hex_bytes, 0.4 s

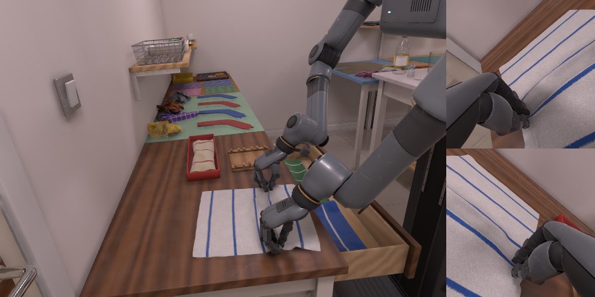R 104 508 808, 0 100 0, -100 0 3, 0, tips 16 37 125, 24 51 125, 6 52 126, -13 47 121. L 93 508 557, 0 100 0, 100 0 -3, 0, tips 16 -38 124, 24 -52 125, 6 -51 125, -13 -48 121. Base. Camera 1325, -3 41 91, 100 8 0

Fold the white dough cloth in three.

7F88107257E68007FBFFF80080080080080080080080080080080080080281272181C7FC802FFF800800800800800800800800800800800800800800800
